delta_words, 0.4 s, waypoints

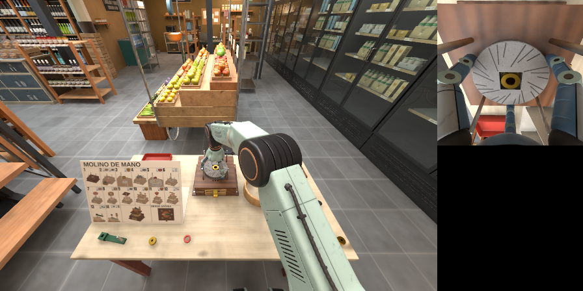R -16 615 517, 0 100 1, -50 1 -87, 126, tips 0 -71 148, 62 36 148, -61 36 149. Base. Head 0 41. Camera 717, 0 66 75, 100 0 0

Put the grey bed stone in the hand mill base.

R down 1 tipaway 0 open 16t500489498i509505499m490505498 B500500500
